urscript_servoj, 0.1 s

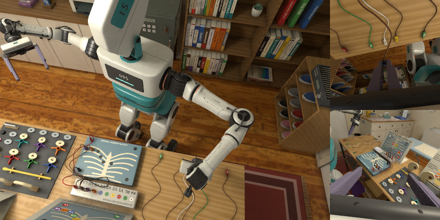R joints 138 115 -100 98 -42 100 -55, 309 -431 353, 42 79 -44, 88 -47 0, 128. L joints 112 82 -114 99 -71 115 32, 268 449 165, -53 -12 -84, 21 -98 1, 11. Torso joints 318. Base. Camera 639 459 1145, -48 -24 -84, -47 88 2
servoj([2.4154, 2.0079, -1.7504, 1.7075, -0.7400, 1.7406, -0.9526]) # right
rq_move(0) # right
servoj([1.9461, 1.4278, -1.9884, 1.7283, -1.2328, 2.0122, 0.5540]) # left
rq_move(234) # left
set_torso([0.318])
set_base([0.000, 0.000, 0.0000])

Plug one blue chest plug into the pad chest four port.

servoj([2.1935, 1.3737, -2.1175, 1.7306, -1.2166, 2.0136, 0.5440]) # left
rq_move(255) # left
set_base([0.000, 0.000, -0.0003])
